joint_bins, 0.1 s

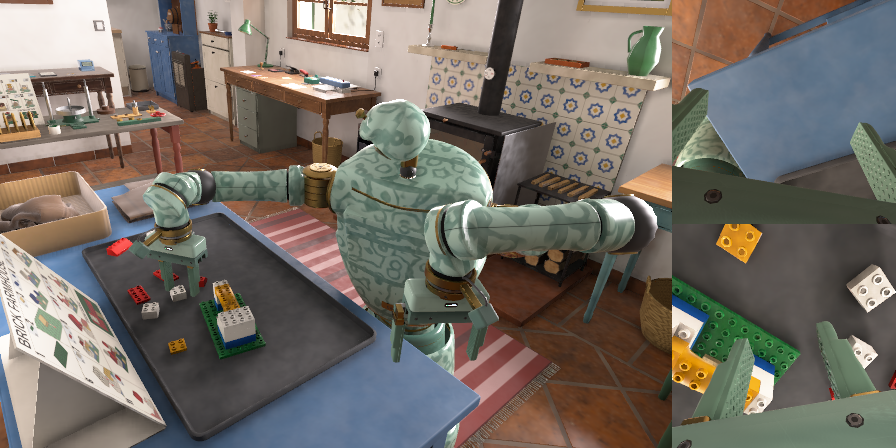R joints 108 59 -69 99 145 -139 81, 558 -343 101, 1 0 -100, 20 -98 0, 49. L joints 148 36 -112 92 -96 111 -133, 567 196 183, 1 0 -100, 53 -85 1, 110. Torso joints 130. Base. Camera 1105 281 664, -80 -39 -46, -46 89 4

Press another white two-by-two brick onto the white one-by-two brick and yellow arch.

119 131 136 119 120 128 91 114 128 128 128 128 128 128 128 255 128 128 128 128
